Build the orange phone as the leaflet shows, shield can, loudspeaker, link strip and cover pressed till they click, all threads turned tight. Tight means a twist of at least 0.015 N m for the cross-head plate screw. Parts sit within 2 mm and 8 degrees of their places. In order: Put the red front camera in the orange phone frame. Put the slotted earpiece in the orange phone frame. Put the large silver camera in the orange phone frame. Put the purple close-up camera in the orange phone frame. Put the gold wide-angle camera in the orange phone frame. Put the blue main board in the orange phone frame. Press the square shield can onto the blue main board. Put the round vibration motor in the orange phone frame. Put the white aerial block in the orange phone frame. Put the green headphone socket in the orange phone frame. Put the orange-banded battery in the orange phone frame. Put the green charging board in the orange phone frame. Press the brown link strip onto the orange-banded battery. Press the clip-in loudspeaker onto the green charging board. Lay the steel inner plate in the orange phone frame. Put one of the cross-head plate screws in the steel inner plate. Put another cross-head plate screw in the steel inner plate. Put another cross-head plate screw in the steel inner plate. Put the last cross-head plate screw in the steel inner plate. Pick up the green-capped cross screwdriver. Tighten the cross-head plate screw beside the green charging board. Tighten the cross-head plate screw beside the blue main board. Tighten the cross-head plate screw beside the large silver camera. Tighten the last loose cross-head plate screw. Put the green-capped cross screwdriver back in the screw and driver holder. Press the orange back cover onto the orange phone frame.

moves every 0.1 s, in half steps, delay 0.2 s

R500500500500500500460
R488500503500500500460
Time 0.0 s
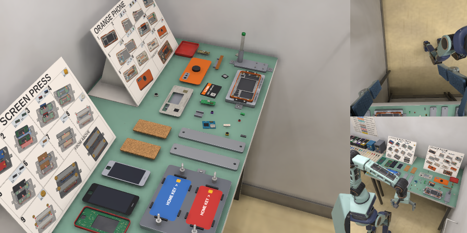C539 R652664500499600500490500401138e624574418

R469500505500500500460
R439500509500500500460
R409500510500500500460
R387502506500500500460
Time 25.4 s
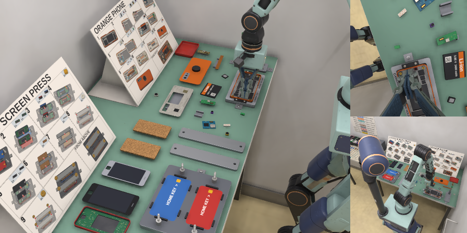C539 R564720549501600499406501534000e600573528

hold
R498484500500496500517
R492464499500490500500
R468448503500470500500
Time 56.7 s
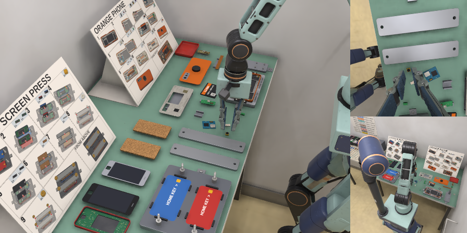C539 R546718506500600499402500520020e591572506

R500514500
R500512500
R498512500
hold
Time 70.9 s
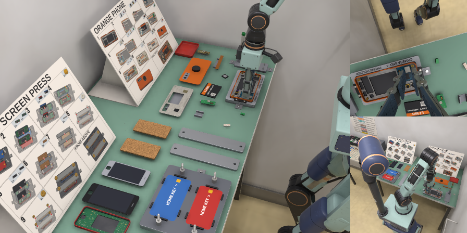C539 R566719551499600500466500406017e609573538

R500490500
R500492500
R500498500500500500483
R500506500
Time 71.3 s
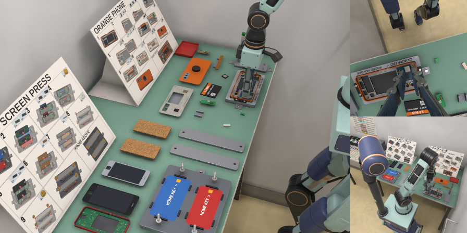C539 R566718551499600500466500406017e610573537

R500514500
R500514500
R500508500
hold
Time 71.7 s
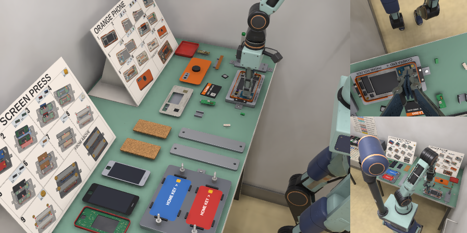C539 R566719551499600500466500406000e609573538

hold
R500496500
R500488500500500500528
R500478500
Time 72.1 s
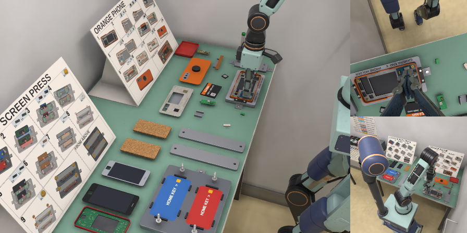C539 R566720551499600500466500406000e608574538

R500472500
R498478500
R500486500
hold
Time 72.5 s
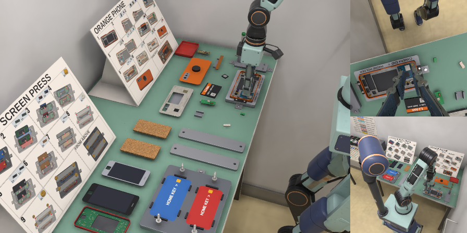C539 R566716551499600500466500406019e611571536

hold
hold
R498510500500500500466
R500520500
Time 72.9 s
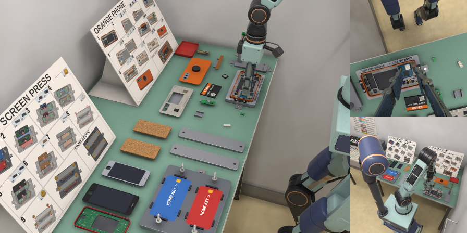C539 R566714551499600500466500406034e613570535

R500522500
R500518500
R500512500
R500510500
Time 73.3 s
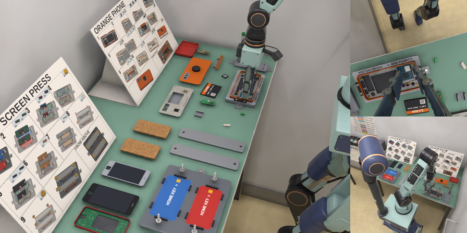C539 R566718551499600500466500406033e610572537

R500512502
R500508500
R498502500
R496502502
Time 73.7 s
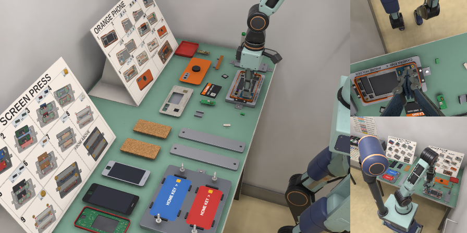C539 R566720551499600500466500406000e608574538

hold
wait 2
R496502502
R494502501
hold
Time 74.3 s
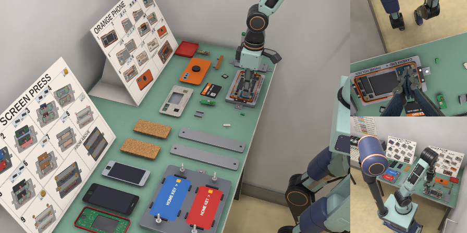C539 R565720551499600500466500406000e608574538

hold
R498502502
hold
hold
R496502502
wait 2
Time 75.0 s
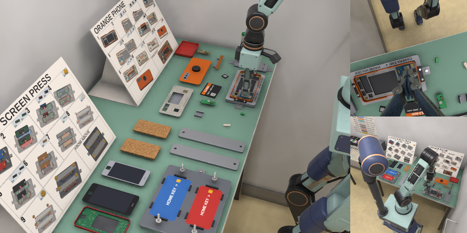C539 R565720551499600500466500406000e608574538

hold
hold
R496502504
R494502503
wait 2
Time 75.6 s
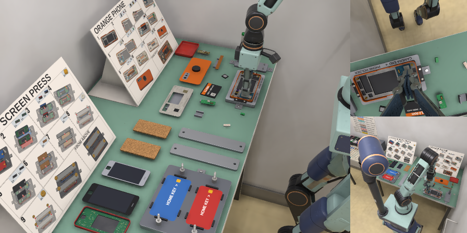C539 R565720551499600500466500406000e608574538

hold
R498498502
R498496502
R506496499
R510498495
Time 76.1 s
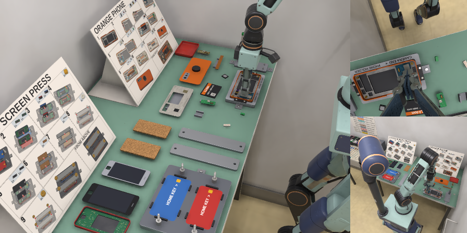C539 R564720552499600500466500406000e608574538

R508500497
hold
hold
R500484500500496500522
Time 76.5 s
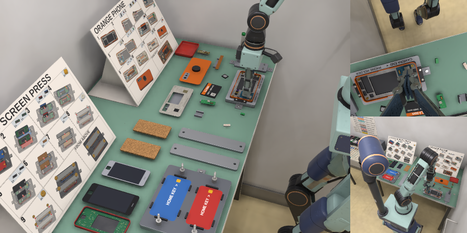C539 R566719551499600500466500406000e609573538

R496468498500488500500
R479460488500468500500
R460460476500448500500
R443468467500436498500
